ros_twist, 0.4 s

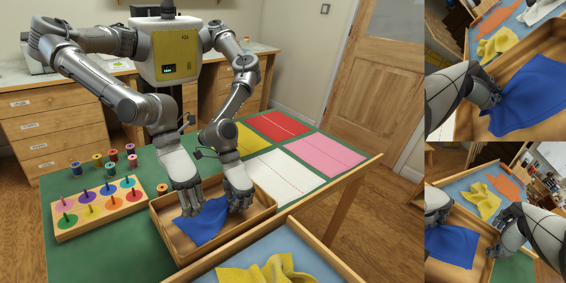R 773 -299 905, 0 0 -100, 100 -1 0, 56, tips 13 15 134, 25 86 135, 6 87 135, -11 87 131. L 778 -144 790, 0 0 -100, -100 1 0, 0, tips 17 -40 133, 26 -52 135, 5 -52 135, -11 -52 131. Base. Camera 1156 -494 1360, -69 47 -55, 55 84 4

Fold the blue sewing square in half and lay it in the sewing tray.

right_twist: {linear: {x: 0.000, y: 0.000, z: 0.000}, angular: {x: 0.00, y: 0.00, z: 0.00}}
right_gripper: {position: 0.056}
right_thumb: {thumb_x: 0.000, thumb_y: 0.000, thumb_z: 0.000}
right_index: {index_x: 0.000, index_y: 0.000, index_z: 0.000}
right_middle: {middle_x: 0.000, middle_y: 0.000, middle_z: 0.000}
right_ring: {ring_x: 0.000, ring_y: 0.000, ring_z: 0.000}
left_twist: {linear: {x: 0.000, y: 0.000, z: 0.000}, angular: {x: 0.00, y: 0.00, z: 0.00}}
left_gripper: {position: 0.035}
left_thumb: {thumb_x: -0.019, thumb_y: 0.134, thumb_z: 0.047}
left_index: {index_x: 0.015, index_y: -0.117, index_z: 0.029}
left_middle: {middle_x: 0.003, middle_y: -0.082, middle_z: 0.015}
left_ring: {ring_x: 0.000, ring_y: -0.058, ring_z: -0.001}
cmd_vel: {linear: {x: 0.000, y: 0.000}, angular: {z: 0.000}}
